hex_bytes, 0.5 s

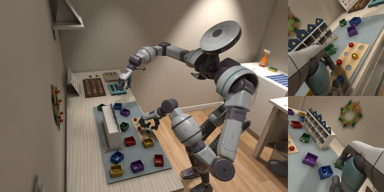R -120 757 1374, -9 99 -11, -65 -14 -74, 18, tips 24 32 133, 25 85 135, 9 55 92. L 73 858 1035, -2 100 0, 98 2 -20, 17, tips 24 -32 133, 26 -85 136, 9 -54 92. Base. Camera 909, 3 51 86, 100 -5 0

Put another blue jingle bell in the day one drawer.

800800800800800800DA08008008008008008008008008007F080990180680C800DA5800800800800800800800800800800800800
